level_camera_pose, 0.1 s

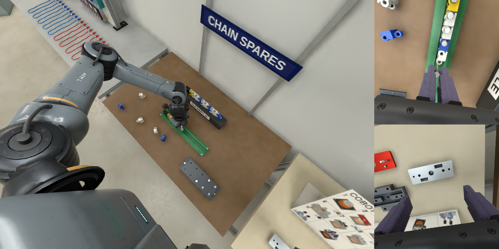R 464 733 -288, 0 100 0, -68 0 73, 94. L -39 811 313, 0 100 -1, 71 0 70, 11. Base. Head 47 69. Camera 920, 0 93 36, 100 0 0
R616683178500600500432500573094 L490703328500600499571500570011 B500500500 E500500

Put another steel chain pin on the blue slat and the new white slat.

L488703333500600500571500570000
